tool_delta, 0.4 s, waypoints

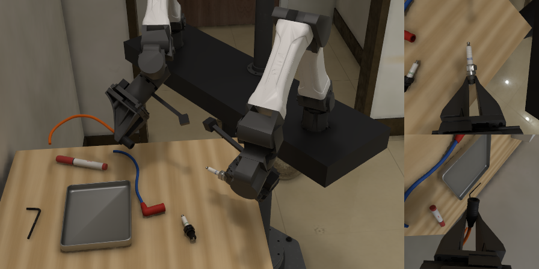R -204 776 1077, -65 53 -54, -17 -80 -57, 18. L 47 829 990, -14 91 39, 62 -23 75, 13. Camera 901, -1 58 81, 100 2 0

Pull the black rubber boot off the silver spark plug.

R509516502491505505490 L476466495498496549490
